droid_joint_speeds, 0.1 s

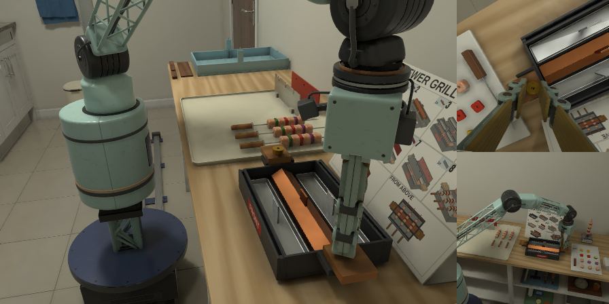R joints 65 52 61 0 67 151, 450 -896 103, 0 0 -100, 59 81 0, 26. Torso joints 16. Base. Camera 189 -1305 482, 17 88 -45, 98 -21 -3

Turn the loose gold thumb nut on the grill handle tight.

[0.02, 0.02, -0.05, 0.05, 0.06, 0.89, 1.00, 0.000, 0.000, 0.000, 0.00]
